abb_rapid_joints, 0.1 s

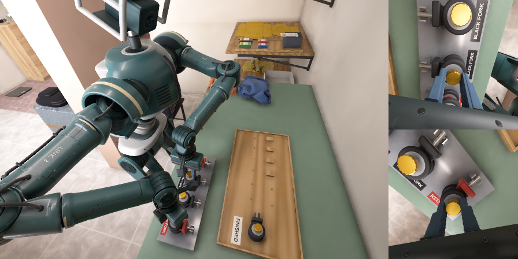R joints 54 97 -83 138 -109 69 162, 244 -357 80, 0 0 -100, 89 -46 0, 24. L joints 87 -22 -106 90 -93 75 -163, 239 -178 81, 0 1 -100, -100 9 0, 25. Torso joints 415. Base. Camera 423 -552 703, -27 68 -68, 95 30 -7
T_ROB_R: MoveAbsJ [54.3,97.3,-82.6,138.3,-109.0,68.6,162.5], vmax, fine, tool0;
T_ROB_R: g_MoveTo 24.5;
T_ROB_L: MoveAbsJ [86.7,-21.7,-106.4,89.6,-92.7,75.0,-163.3], vmax, fine, tool0;
T_ROB_L: g_MoveTo 24.5;
Set_torso [415.4];
Set_base [0.0,0.0,0.0];

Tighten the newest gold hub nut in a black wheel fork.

T_ROB_R: MoveAbsJ [54.3,97.3,-82.5,138.3,-108.9,68.6,160.9], vmax, fine, tool0;
T_ROB_R: g_MoveTo 11.6;
T_ROB_L: MoveAbsJ [86.7,-21.7,-106.5,89.6,-92.9,74.9,-161.2], vmax, fine, tool0;
T_ROB_L: g_MoveTo 11.6;
